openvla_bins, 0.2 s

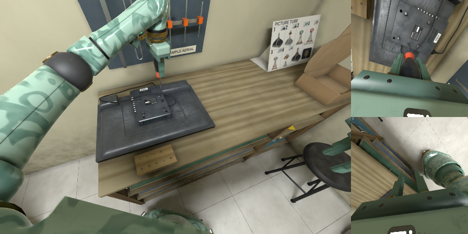R 370 99 296, -1 61 79, -20 78 -60, 30. L -66 -188 527, -4 60 80, -46 -72 52, 35. Base. Head 11 53. Camera 1263, 0 -60 -80

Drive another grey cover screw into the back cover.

128 128 128 128 128 128 69 128 128 127 127 78 64 0 128 128 128 128 128
